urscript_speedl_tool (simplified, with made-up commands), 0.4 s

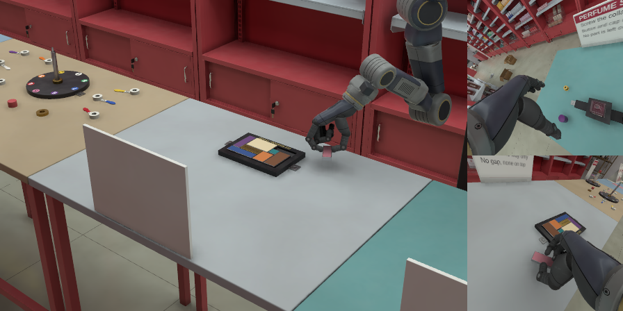R 216 836 1502, -5 93 -35, -99 1 16, 9, tips 18 29 107, 18 63 108, 7 44 66, -10 40 58, -21 40 53. L 716 606 1045, -2 100 -2, -12 2 99, 96, tips 15 12 123, 21 -106 124, 4 -106 125, -13 -107 122, -28 -104 102. Base. Camera 1695, -1 49 87, 100 2 0

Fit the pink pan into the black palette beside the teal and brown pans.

right: speedl(in_tool([-0.048, 0.123, -0.019, 0.44, 0.01, -1.14]), a=5)
right: rq_move(255)
right: set_thumb([0.000, 0.000, 0.000])
right: set_index([0.000, 0.000, 0.000])
right: set_middle([0.000, 0.003, -0.003])
right: set_ring([0.000, 0.000, 0.000])
right: set_little([0.000, 0.001, -0.003])
left: speedl(in_tool([0.001, 0.000, 0.000, 0.00, 0.00, 0.00]), a=5)
left: rq_move(0)
left: set_thumb([0.000, 0.000, 0.000])
left: set_index([0.000, 0.000, 0.000])
left: set_middle([0.000, 0.000, 0.000])
left: set_ring([0.000, 0.000, 0.000])
left: set_little([0.000, 0.000, 0.000])
set_base([0.000, 0.000, 0.000])
